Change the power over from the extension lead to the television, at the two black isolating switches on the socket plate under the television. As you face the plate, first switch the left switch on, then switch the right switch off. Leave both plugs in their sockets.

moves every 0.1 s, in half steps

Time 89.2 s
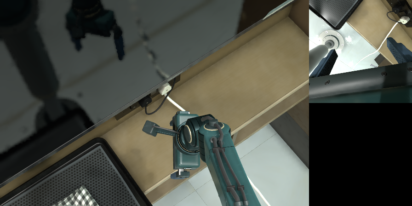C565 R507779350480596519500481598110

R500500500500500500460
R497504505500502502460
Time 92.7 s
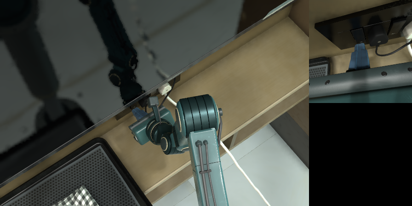C565 R481835400455560566582500557000

R493500512
hold
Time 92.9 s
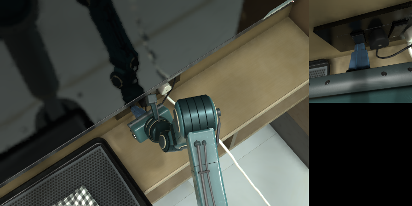C565 R481835402455561566582500557000

hold
R506496492
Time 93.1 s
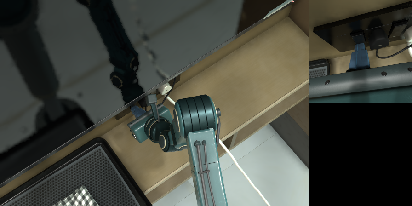C565 R481835402455561565582500557000

R517492477
R530484465
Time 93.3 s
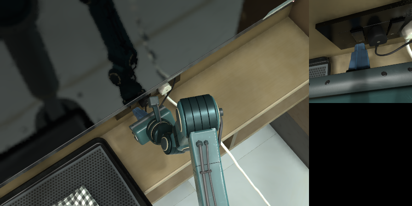C565 R482834400455560566582500557000

R539478467
R555474488
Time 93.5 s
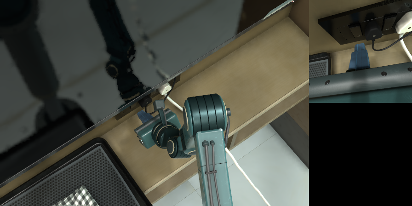C565 R487832396455560566583500556000

R569474511
R568480538
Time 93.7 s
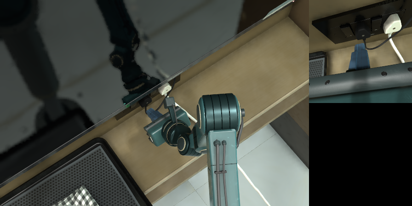C565 R492830397455560566583500556000

R556486556
R525492558
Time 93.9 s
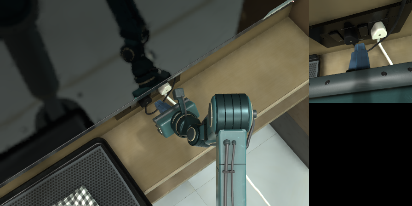C565 R498828403455560566582500557000

R499498546
R484500535
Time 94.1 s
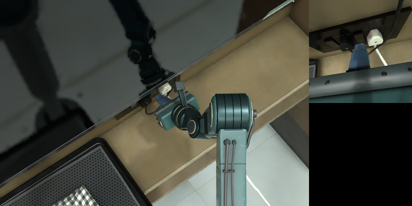C565 R498828408455561566582500557000

R484500527
R485500522
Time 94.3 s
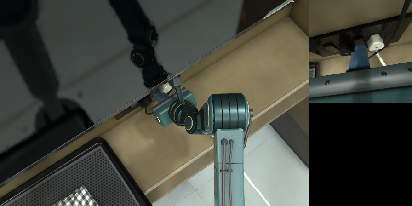C565 R496828410455560566582500557000

R488500518
hold
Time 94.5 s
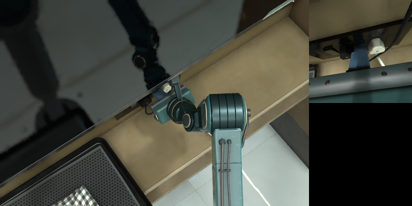C565 R495828412455560566582500557000

hold
R509498487
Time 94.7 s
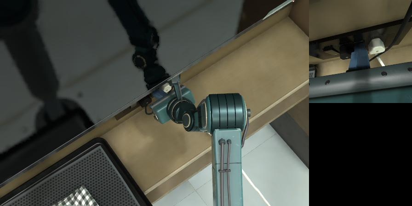C565 R495828412455561566582500557000

R521496468502500501540
R539492444502500501540
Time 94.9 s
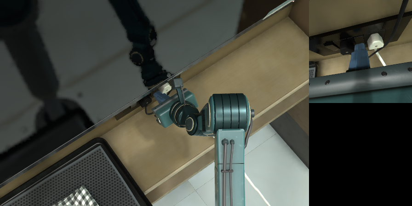C565 R498827408455560566583500556000

R548486430502500501540
R552468421502500501540
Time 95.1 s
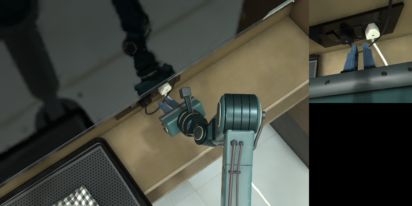C565 R502826403455559567583500556012

R547452418502500501540
R539438428502500501540
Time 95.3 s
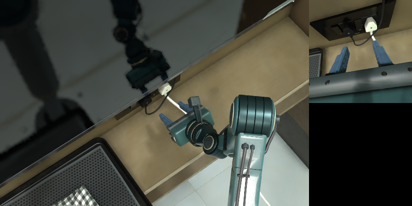C565 R507820393455558567583499556062

R532436438500500502540
R523446453500500502537
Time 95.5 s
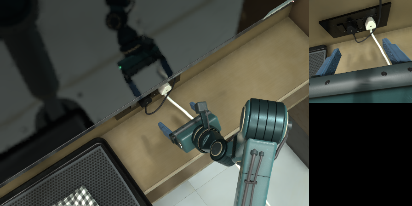C565 R510815388454558567583500556092

R516460465
R508478482
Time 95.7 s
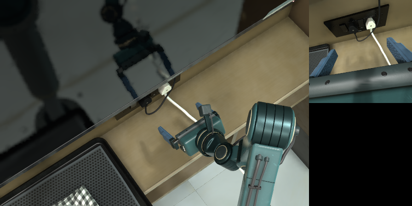C565 R512810384454558568583500556110

hold
hold
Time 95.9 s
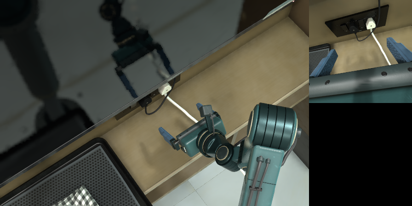C565 R512810384454558568583500556110

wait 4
R502500500
hold
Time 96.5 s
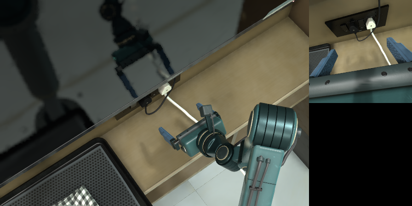C565 R512810384454558568583500556110

hold
hold
